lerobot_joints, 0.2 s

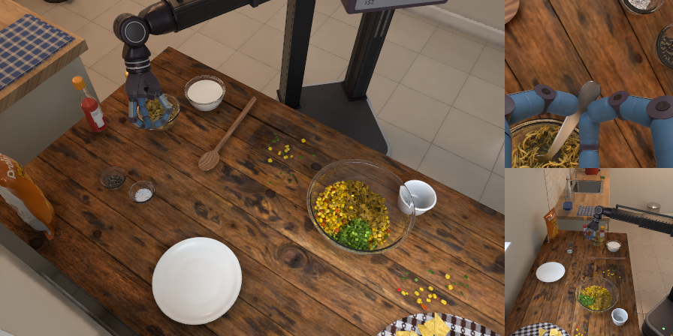R joints 68 196 196 25 -79 32, 481 -774 82, 46 -2 -89, -19 -98 -8, 6, tips 0 -19 133, 6 4 132, -6 4 132. Torso joints 701. Camera 1195 -646 916, -54 11 -83, 19 98 1
{"j1.pos": 67.5, "j2.pos": 196.2, "j3.pos": 196.3, "j4.pos": 25.1, "j5.pos": -79.0, "j6.pos": 32.3, "grip.pos": 4, "thumb_x.pos": 0.0, "thumb_y.pos": -18.8, "thumb_z.pos": 132.8, "index_x.pos": 6.3, "index_y.pos": 4.1, "index_z.pos": 132.0, "middle_x.pos": -6.0, "middle_y.pos": 3.9, "middle_z.pos": 132.4, "t1.pos": 700.7}

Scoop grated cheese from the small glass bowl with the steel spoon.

{"j1.pos": 67.0, "j2.pos": 198.4, "j3.pos": 198.4, "j4.pos": 23.0, "j5.pos": -79.7, "j6.pos": 33.3, "grip.pos": 0, "thumb_x.pos": 0.0, "thumb_y.pos": -15.5, "thumb_z.pos": 131.1, "index_x.pos": 3.2, "index_y.pos": 2.0, "index_z.pos": 129.2, "middle_x.pos": -1.9, "middle_y.pos": 1.2, "middle_z.pos": 129.8, "t1.pos": 701.2}
